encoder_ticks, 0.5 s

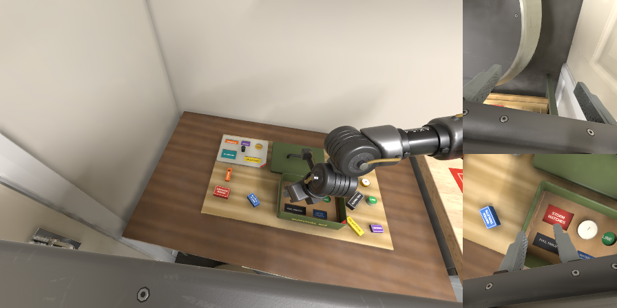R joints 81 30 -109 128 -66 -39 -28, 419 -152 921, 29 17 -94, 50 -87 0, 40. L joints -11 3 -12 21 0 -5 0, 72 275 425, 9 0 -100, 21 98 2, 110. Torso joints 834. Camera 122 9 1519, 57 7 -82, 12 -99 0
2964,2384,805,3504,1296,1607,1733,40,1924,2085,1916,2291,2048,1993,2044,110,834

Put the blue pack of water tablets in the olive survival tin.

2927,2188,806,3417,1266,1600,1774,40,1923,2084,1916,2294,2049,1990,2044,110,834
